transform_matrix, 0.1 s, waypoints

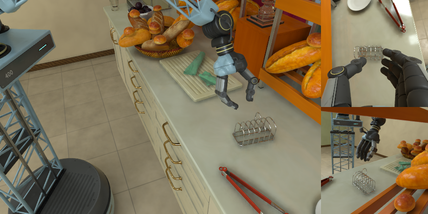R 964 106 173, 38 -36 -85, -90 -37 -24, 42, tips 0 -35 176, 30 30 178, 0 30 178, -30 30 178. Camera 860 -654 744, -20 75 -63, 98 21 -6
matrix: 0.229 -0.898 0.376 0.964 -0.857 -0.369 -0.359 0.106 0.462 -0.239 -0.854 0.173; gripper: 0.042; thumb: 0.000 -0.035 0.176; index: 0.030 0.030 0.178; middle: 0.000 0.030 0.178; ring: -0.030 0.030 0.178

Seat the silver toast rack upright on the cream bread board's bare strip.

matrix: 0.233 -0.897 0.376 0.974 -0.854 -0.374 -0.363 0.105 0.466 -0.237 -0.853 0.173; gripper: 0.036; thumb: 0.000 -0.030 0.175; index: 0.030 0.028 0.178; middle: 0.000 0.028 0.178; ring: -0.030 0.028 0.178
